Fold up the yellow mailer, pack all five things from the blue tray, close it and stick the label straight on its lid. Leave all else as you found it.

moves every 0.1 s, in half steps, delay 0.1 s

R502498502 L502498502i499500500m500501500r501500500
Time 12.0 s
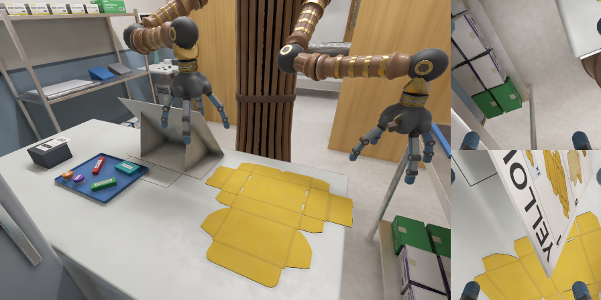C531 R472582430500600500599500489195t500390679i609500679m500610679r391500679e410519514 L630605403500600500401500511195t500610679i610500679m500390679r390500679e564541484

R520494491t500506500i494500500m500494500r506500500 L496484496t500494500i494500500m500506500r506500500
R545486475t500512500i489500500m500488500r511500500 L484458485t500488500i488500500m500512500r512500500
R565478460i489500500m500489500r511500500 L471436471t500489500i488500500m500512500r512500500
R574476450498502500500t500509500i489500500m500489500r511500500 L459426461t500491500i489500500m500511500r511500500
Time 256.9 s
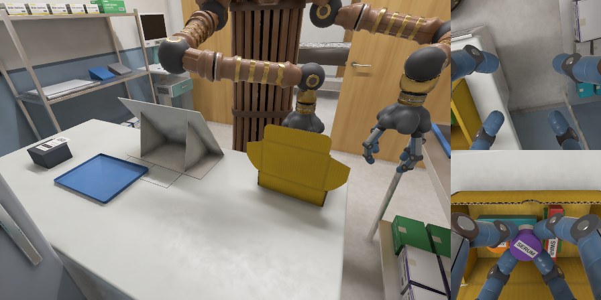C531 R561616417500600500523500403031t500474678i526500678m500525678r475500678e460528442 L626604400500600500600500510089t500554679i555500679m500446679r445500679e700525474

R488546486
R496528498
R498512502
hold
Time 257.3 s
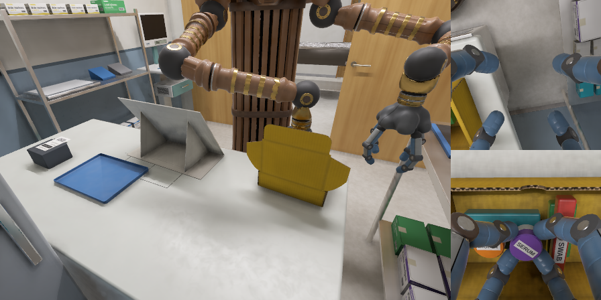C531 R558625413500600501523500403031t500474678i526500678m500525678r475500678e460533443 L626604400500600500600500510089t500554679i555500679m500446679r445500679e700525474

hold
hold
hold
Rt500509496i486501493m500485492r513500493 Lt500497500i497500500m500502500r503500500
Rt500503499i495500498m500495498r505500498 Lt500496499i495500499m500505499r505500499
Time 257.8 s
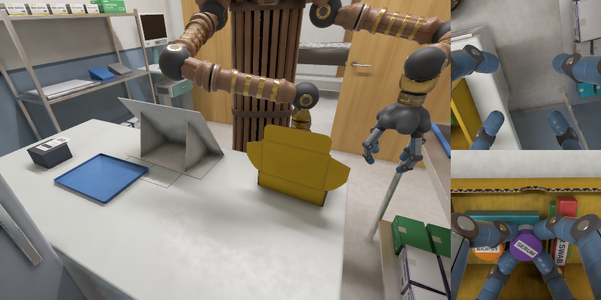C531 R558626413500600500523500403031t500474678i526500678m500525678r475500678e460533443 L626604400500600500600500510089t500554679i555500679m500446679r445500679e700525474

Rt500499500i501500500m500501500r499500500 Lt500487496i482500495m500517495r518500495
Rt500499500i501500500r499500500 Lt500498500i499500500m500501500r501500500
Rt500498500i502500500m500502500r498500500 Lt500492498i489500497m500510498r511500497
Rt500498500i502500500m500502500r498500500 Lt500506502i507500503m500493503r493500503
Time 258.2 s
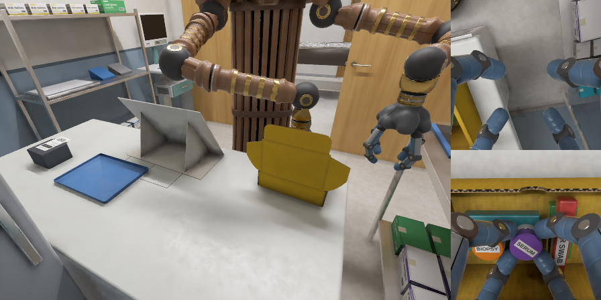C531 R558626413500600500523500403035t500473678i528499678m500527678r473500678e460533443 L626604400500600500600500510069t500545677i544500676m500456676r456500676e700525474

Rt500494500i506500500m500507500r494500500 Lt500504501
Rt500488500i511500500m500513500r488500500 Li507500502
Rt500483500i516500500m500517500r483500500
Rt500483501i518501501m500518501r481500501
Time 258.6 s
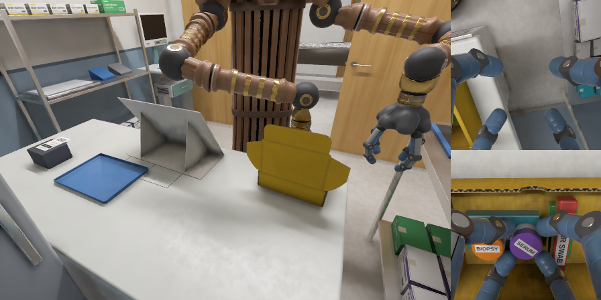C531 R558626413500600500523500403046t500466678i533499678m500533678r468500678e460533443 L626604400500600500600500510080t500550679i549500679m500450679r451500679e700525474

hold
hold
Rt500498500i503500500m500503500
hold
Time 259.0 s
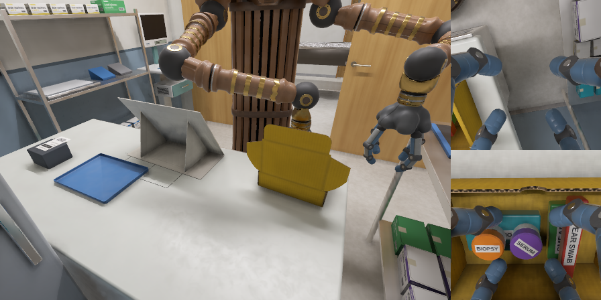C531 R558626413500600500523500403079t500450679i549500679m500549679r451500679e460533443 L626604400500600500600500510081t500550679i550500679m500450679r450500679e700525474

hold
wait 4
R500492504
R500480506 L494496502
R506454514 L470484507498498502500
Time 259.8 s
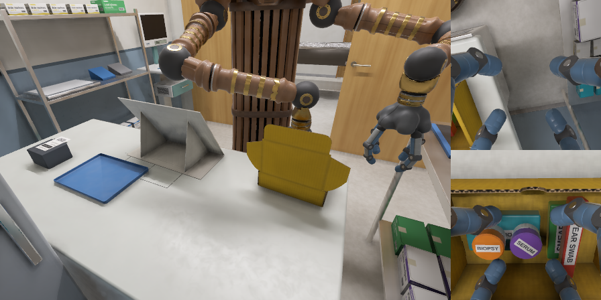C531 R558625413500600500523500403081t500449679i551500679m500551679r450500679e460533443 L626604400500600500600500510081t500550679i550500679m500450679r450500679e700525474

R511430526500498500500e502466490 L440472512496498502500
R506418552498492500500e494454490 L414460517496498502500
R490416572498484500500 L398452517496496504500
R454418571496474500500 L391448519494496506500e458490445
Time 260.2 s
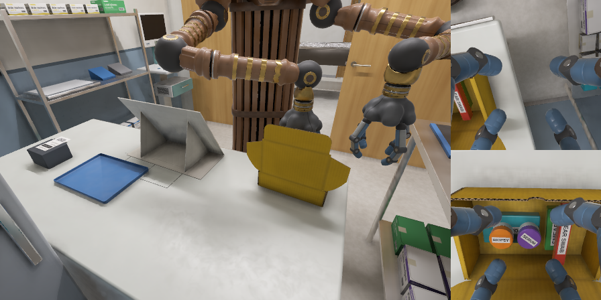C531 R560610421501600499527499404082t500449679i551500679m500551679r450500679e459526442 L612598402498600497599502512081t500550679i550500679m500450679r450500679e697525470

R418422561494464502500 L389450519494496506500
R393426549494458502500e397442533 L389450519494496504500
R387430538494454502500e387444546 L390450517496496504500
R383434522494454502500e386446558 L394450517496496506500
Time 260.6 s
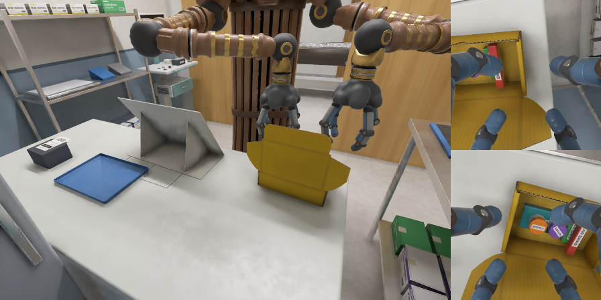C531 R542594433501600493552493415082t500449679i551500679m500551679r450500679e441515446 L588587406495600493599506515081t500550679i550500679m500450679r450500679e687523457

R378438506496454502500e382450572 L402454517496496506500
R378446490494454502500e386454582 L422462514496496504500
R383454480494456502500e399460585 L442474512496498504500
R407468479496466502500e426472570 L470486507
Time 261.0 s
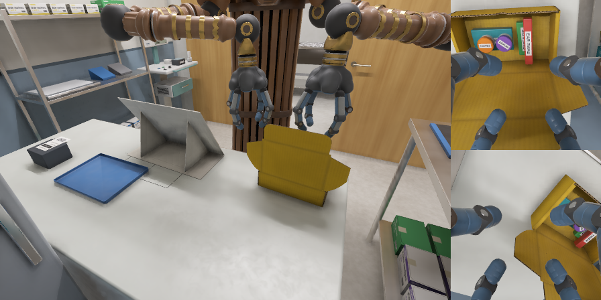C531 R516581433504599488578490438082t500449679i551500679m500551679r450500679e416504462 L569578409492599490598509518081t500550679i550500679m500450679r450500679e675519446

R435476482496476502500
R468488491498488502500 L502500502
hold
R500498500500500500500
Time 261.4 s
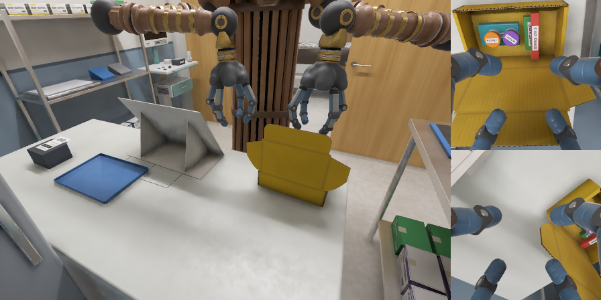C531 R504577430505599487587489451082t500449679i551500679m500551679r449500679e403499474 L566577409491599489598511518081t500550679i550500679m500450679r450500679e673519444

R500498502
hold
hold
hold
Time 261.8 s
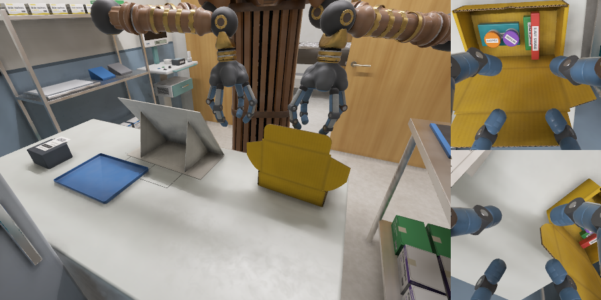C531 R504577430506599487587489451082t500449679i551500679m500551679r449500679e403499475 L566577409491599489598511518081t500550679i550500679m500450679r450500679e673519444

L502500500
hold
hold
hold
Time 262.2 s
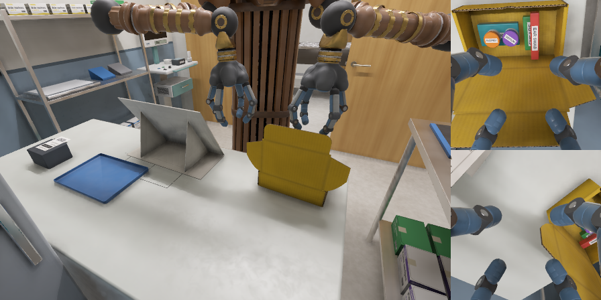C531 R504577430505599487587489451082t500449679i551500679m500551679r449500679e403499475 L567577409491599489598511518081t500550679i550500679m500450679r450500679e673519444

B499502498
B498509494
B496520487
R506498502 B493530480
B490539474
